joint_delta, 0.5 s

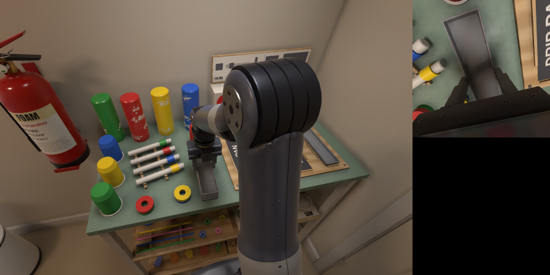R joints -6 29 96 0 55 7, 467 48 52, 0 1 -100, -1 -100 -1, 57. Torso joints 407. Base. Head -12 44. Camera 21 136 637, 70 -15 -70, -21 -98 0

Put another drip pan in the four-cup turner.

R564478492500531437496 B500500500
